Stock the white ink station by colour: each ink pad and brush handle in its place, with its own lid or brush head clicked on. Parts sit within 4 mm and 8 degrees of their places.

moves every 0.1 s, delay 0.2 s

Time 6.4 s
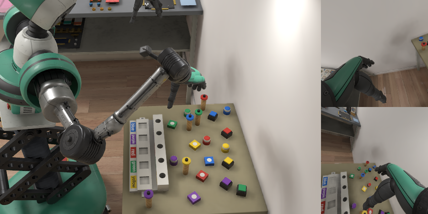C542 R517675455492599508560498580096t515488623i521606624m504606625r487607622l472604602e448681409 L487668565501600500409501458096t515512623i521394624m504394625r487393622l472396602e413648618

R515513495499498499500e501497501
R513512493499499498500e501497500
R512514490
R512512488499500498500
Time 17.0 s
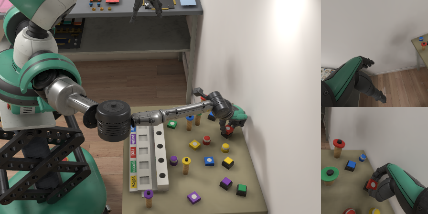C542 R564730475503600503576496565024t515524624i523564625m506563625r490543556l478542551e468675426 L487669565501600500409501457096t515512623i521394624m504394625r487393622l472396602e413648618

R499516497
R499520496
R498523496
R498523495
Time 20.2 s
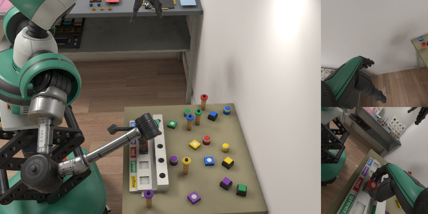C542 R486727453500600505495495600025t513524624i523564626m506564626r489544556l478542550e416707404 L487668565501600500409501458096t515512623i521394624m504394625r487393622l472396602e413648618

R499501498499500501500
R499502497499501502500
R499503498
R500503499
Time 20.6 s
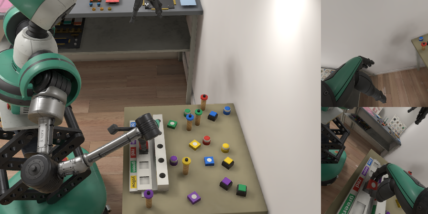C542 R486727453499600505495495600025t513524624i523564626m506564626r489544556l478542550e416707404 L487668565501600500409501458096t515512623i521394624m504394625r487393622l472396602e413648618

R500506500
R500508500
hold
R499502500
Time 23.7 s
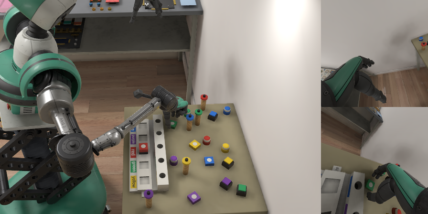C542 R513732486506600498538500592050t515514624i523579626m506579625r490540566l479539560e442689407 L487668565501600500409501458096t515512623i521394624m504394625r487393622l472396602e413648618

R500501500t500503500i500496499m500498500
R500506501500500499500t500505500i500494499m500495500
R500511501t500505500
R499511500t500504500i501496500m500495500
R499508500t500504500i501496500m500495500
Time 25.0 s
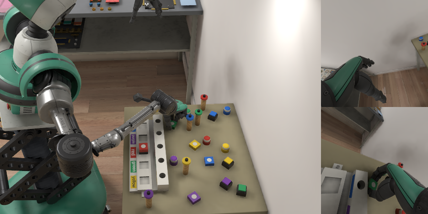C542 R513736486507600497538500592028t515523625i524567625m506566625r490540566l479539560e442689407 L487668565501600500409501458096t515512623i521394624m504394625r487393622l472396602e413648618

R501480495501503500500t501513498i499497499m500495498r500500497l500500497
R501472490500505500500t501516496i499494498m500492497
R503467479500511499500i499493498r500500497l501500497e489503496
R506468469500517499500t501515496i499492498m500491497r500500497l501501498e486506496
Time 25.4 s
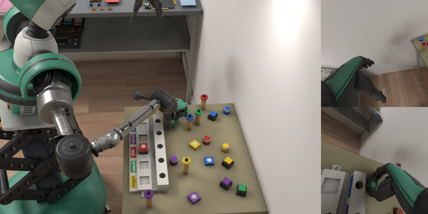C542 R513732485507600498540499592027t515525625i524567625m506566625r490540565l479539559e441690407 L487669565501600500409501457096t515512623i521394624m504394625r487393622l472396602e413648618

R510474460500521500500r500500497l501501498
R515481454500524500500r500500497l500500498
R520491451499526500500r500500497l500500498
R523497452499526500500
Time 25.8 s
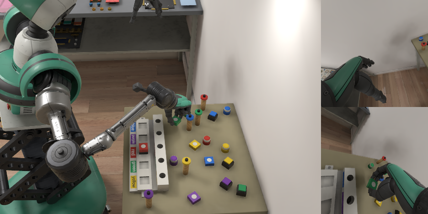C542 R515721476507600497556498583025t515526624i524566625m506566625r490540562l479540556e435693405 L487669565501600500409501458096t515512623i521394624m504394625r487393622l472396602e413648618

R526501453500526500500r500501497l500501498
R529502454500525500500
R532503456499524500500
R534504458499523500500r499501499l500501499
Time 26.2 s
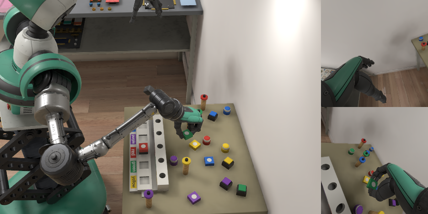C542 R525717453505600495585498553025t515526624i524566625m507566625r490540558l479540553e432696404 L487668565501600500409501458096t515512623i521394624m504394625r487393622l472396602e413648618

R536505459499522499500e516485503
R538505460499522499500e518481504
R539507462499521499500r500502499
R540508463499520500500
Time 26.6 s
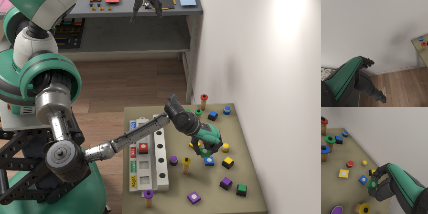C542 R539719435503600494598499521025t515526624i524566625m507566625r490542557l478542551e437692405 L487668565501600500409501458096t515512623i521394624m504394625r487393622l472396602e413648618

R540510465499519500500
R538512468499518499500
R530513476499514499500
R520513484499509499500
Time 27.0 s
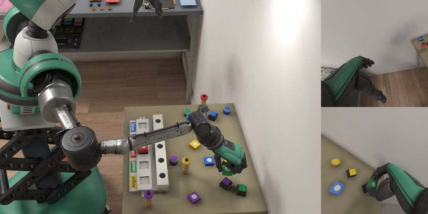C542 R556722419500600494600500491025t515526624i524566625m507566625r490543556l478542551e448683410 L487669565501600500409501457096t515512623i521394624m504394625r487393622l472396602e413648618

R510511492
R504508497499501499500
R501504500
hold
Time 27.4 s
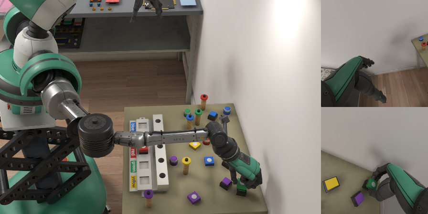C542 R565728412499600494597499477025t515526624i524566625m507566625r490543556l478542551e457678415 L487669565501600500409501457096t515512623i521394624m504394625r487393622l472396602e413648618

R500500500
hold
R500500500t501518495i499491497m499490496
R501501501500500499500t503530490i498485496m499484494r500500501
R501502501501500497500t504537485i497482493m499481491
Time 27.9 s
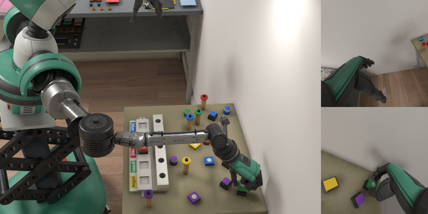C542 R565729412500600493597498477025t515526624i524566625m507566625r490543556l478542551e457678416 L487669565501600500409501458096t515512623i521394624m504394625r487393622l472396602e413648618

R500506500i497482494
R500509500r500500499
R499510499t504537485
R499509498
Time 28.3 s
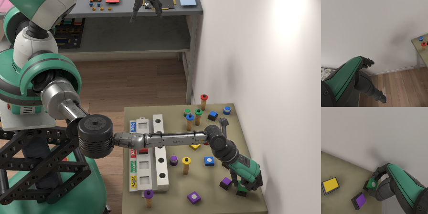C542 R566730412503600494597496477024t515526624i523565625m507565625r490543557l478542551e456679415 L487669565501600500409501458096t515512623i521394624m504394625r487393622l472396602e413648618

R498512497
R498515496
R498519495
R498522495t505537484m499482492
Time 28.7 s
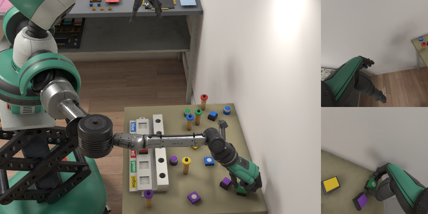C542 R566732412504600494597495477024t515526624i523565625m507565625r490543556l478542551e456679415 L486668565501600500409501458096t515512623i521394624m504394625r487393622l472396602e413648618

R498522494
hold
hold
Rt504533488i498484495m499484494
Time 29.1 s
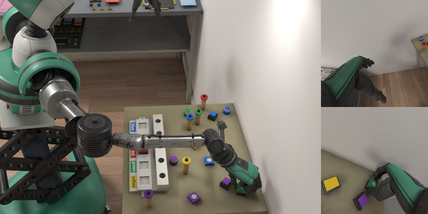C542 R566733412505600494597494477024t515527624i523565625m507565624r490543556l478542551e456679415 L486668566501600500409501458096t515512623i521394624m504394625r487393622l472396602e413648618

R498521495t503529490i499486496m499486495
Rt503527491i499487496m499487496e501498500
Rt503525492i499488497m499488496e501494501 Le499497499
Rt503524493i498489497
Rt502523493e502493502 Le499501500
Rt502522494m499489497e503490504
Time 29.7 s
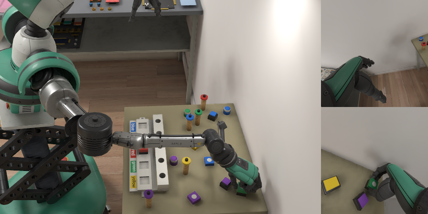C542 R566733412505600494597494477024t515527624i524566625m507566624r490543556l478542551e456677415 L486668566501600500409501458096t515512623i521394624m504394625r487393622l472396602e413648618

R498521494i499490497e502489504
R497521494500501503500t503522494e503490504
Rt503522494e504487506
Re505487507
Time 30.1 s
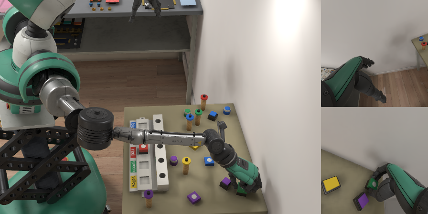C542 R566733412505600494597494477024t514526624i523565625m506565624r490543556l478542551e457673417 L486668566501600500409501457096t515512623i521394624m504394625r487393622l472396602e413648618

R498512496
R499502498t502521495i499490498
R499495499
R497490499500501501500e497492500
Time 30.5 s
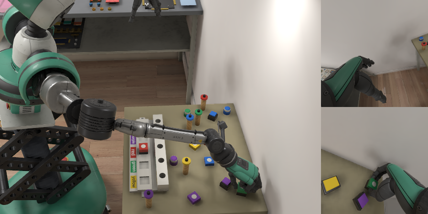C542 R566732412504600494597495477025t515527624i524566625m506566625r490543556l478542551e458667419 L486668566501600500409501457096t515512623i521394624m504394625r487393622l472396602e413648618

R491481500500504500500t502521494e490490496
R482474501500508500500e482490490
R471475501500512500500e475481489
R463480500500515501500e472470494
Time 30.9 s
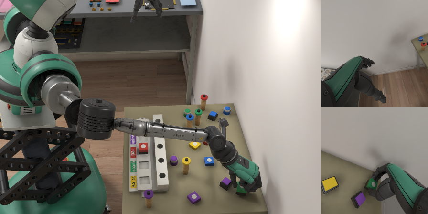C542 R564728411502600494597496474025t515526624i524566625m507566625r490543556l478542551e456664418 L487668565501600500409501458096t515512623i521394624m504394625r487393622l472396602e413648618

R456486500500519501500
R451492503500522501500
R448496505500523501500
R447499508500524502500
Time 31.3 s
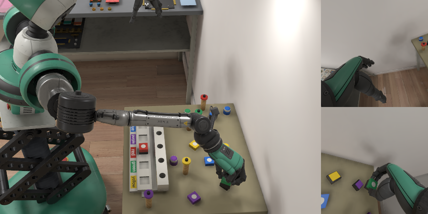C542 R550719412501600494589496454025t515526624i524566625m507566625r490543556l478542551e445653415 L487668565501600500409501458096t515512623i521394624m504394625r487393622l472396602e413648618

R448500511500524502500
R449500514500524502500
R450500517500524502500e483484507
R451500520500524502500e485494501
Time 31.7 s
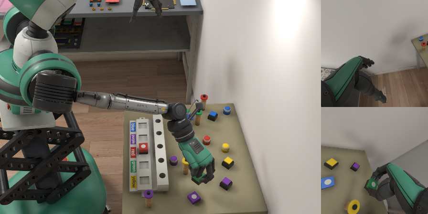C542 R528718415499600494568496427025t515526624i524566625m507566625r490543556l478542551e433640418 L487668565501600500409501458096t515512623i521394624m504394625r487393622l472396602e413648618

R453501522500523501500e487504494
R455502525500523501500e492503495
R457505526500523501500
R459510527500521502500
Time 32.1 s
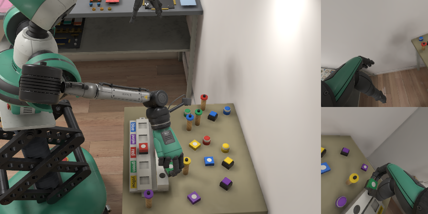C542 R507719423497600496540497408025t515526624i524566625m507566625r490543556l478542551e426637418 L487668565501600500409501458096t515512623i521394624m504394625r487393622l472396602e413648618

R467514524500517502500
R478515517501512502500
R488514509501507501500
R495510503
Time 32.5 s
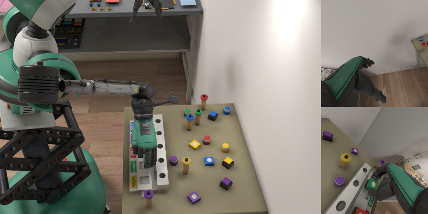C542 R492722432496600497514497401025t515526624i524566625m507566625r490543556l478542551e427636418 L487668565501600500409501458096t515512623i521394624m504394625r487393622l472396602e413648618

R498506501
R499503501500500501500
hold
hold
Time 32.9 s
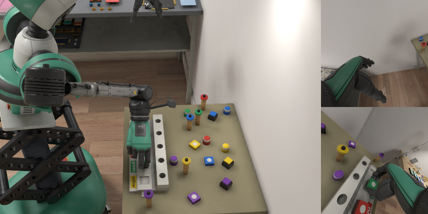C542 R488727435495600498505498400025t515526624i524566625m507566625r490543556l478542551e429638418 L487668565501600500409501458096t515512623i521394624m504394625r487393622l472396602e413648618

hold
R501501500500499500500
R502503501500498500500
R502506502
R500507501
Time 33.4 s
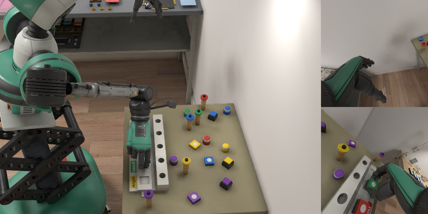C542 R487727436494600498505498400025t515526624i524566625m507566625r490543556l478542551e430638418 L487668565501600500409501458096t515512623i521394624m504394625r487393622l472396602e413648618

R500505500
R500502500
hold
hold
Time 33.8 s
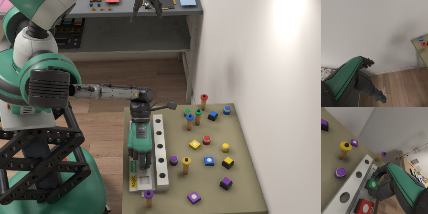C542 R488730436494600498507498400025t515526624i524566625m507566625r490543556l478542551e431639418 L487668565501600500409501458096t515512623i521394624m504394625r487393622l472396602e413648618

R500501500t502516496i499493498m500492497
Rt501506499i500498499m500497499
R500500500t500499500i500501500m500501500
R500499500t500499500i500501500m500501500
R500499500t500498500i500502500m500502500
R500497500t500498500i500502500m500502500
R500492500t500495500i500505500m500506500r500499501l500499501
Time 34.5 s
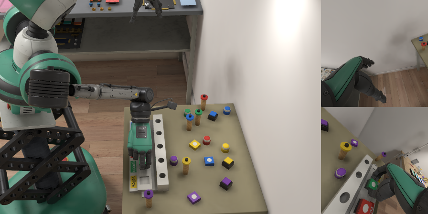C542 R488730436494600498507498400029t515524625i524567625m507567626r490543556l478542551e431639418 L487669565501600500409501458096t515512623i521394624m504394625r487393622l472396602e413648618

R501487501500499499500t500491500i500510500m500511500r500499502l500500503
R508486505500496499500i500509500r500498506l501498505
R518489509500492499500r500499504l500499503
R531494515500487499500r500497504l501498504
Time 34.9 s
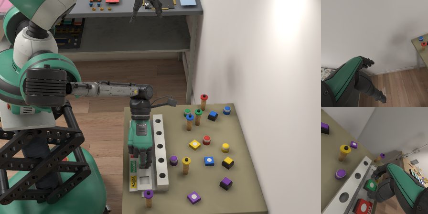C542 R489726436495600498508498400043t515517625i524575625m507576626r490542558l478541553e430638418 L487668565501600500409501458096t515512623i521394624m504394625r487393622l472396602e413648618

R540497520501482499500r500498503
R544500523501480498500r500499503l501499503e527512503
R544501524501480497500e527511505
R544503524501480498500r500500502e527512506
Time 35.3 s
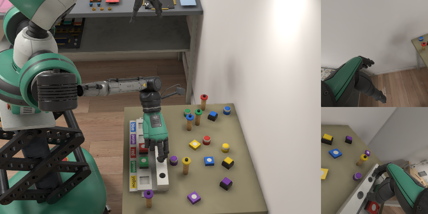C542 R503723444496600497529498404050t515514625i524579625m507579626r490539563l479539558e436641418 L487669565501600500409501458096t515512623i521394624m504394625r487393622l472396602e413648618

R544505523502480498500t500501500r500501501l500500501e526512507
R543509522502481498500r500501501e524510509
R540510521502482497500r500501501e522508511 L500500500
R530513516501486498500
